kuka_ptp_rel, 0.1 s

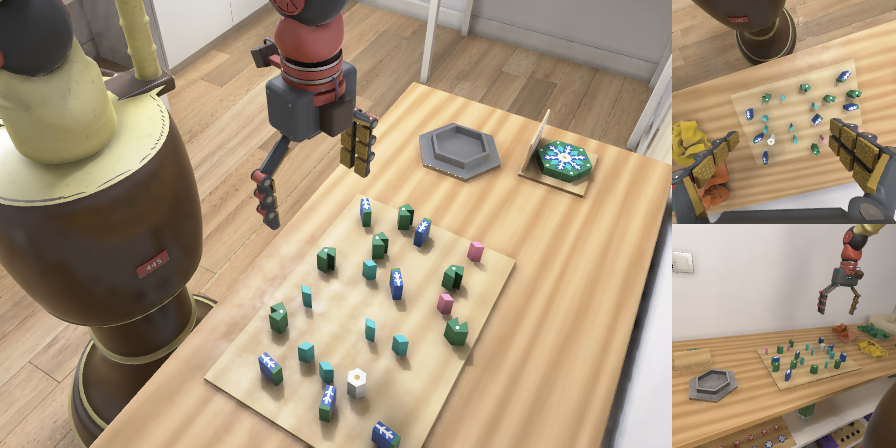R joints -17 0 24 108 0 48 17, 480 135 273, 0 0 -100, 0 100 0, 132. Torso joints 251. Camera 855 -209 773, -47 48 -74, 71 70 1

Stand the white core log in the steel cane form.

GRIP(92.0)
